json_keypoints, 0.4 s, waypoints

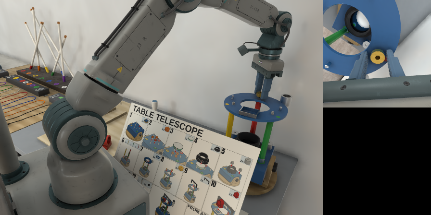R 656 -99 291, -1 0 -100, 53 85 -1, 34. Base. Camera -87 -481 619, 56 69 -45, 78 -63 1
{"arm": {"points": [656.8, -98.5, 411.1, 641.8, -122.1, 291.3, 670.3, -76.0, 290.9]}, "base": [0.0, 0.0, 0.000]}

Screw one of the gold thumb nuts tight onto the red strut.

{"arm": {"points": [657.0, -98.0, 411.0, 638.6, -99.7, 291.1, 673.7, -97.9, 290.8]}}
